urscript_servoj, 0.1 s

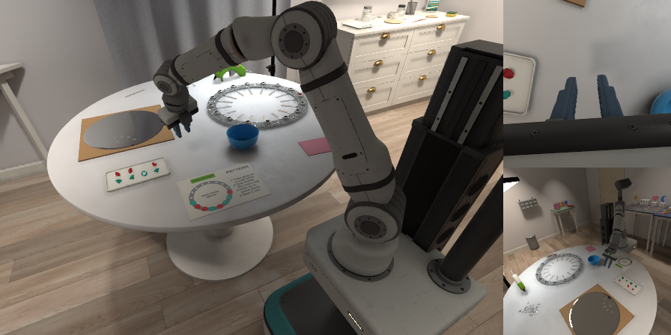R joints 57 25 91 -21 49 28, 345 -544 98, -8 -37 -92, -95 -26 19, 24. Torso joints 270. Base. Camera 497 261 557, -35 -70 -62, -89 46 -2
servoj([0.9879, 0.4392, 1.5968, -0.3710, 0.8614, 0.4863])
rq_move(200)
set_torso([0.270])
set_base([0.000, 0.000, 0.0000])

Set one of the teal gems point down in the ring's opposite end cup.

servoj([0.8835, 0.4733, 1.5480, -0.3836, 0.8705, 0.7495])
set_base([0.000, 0.000, 0.0001])
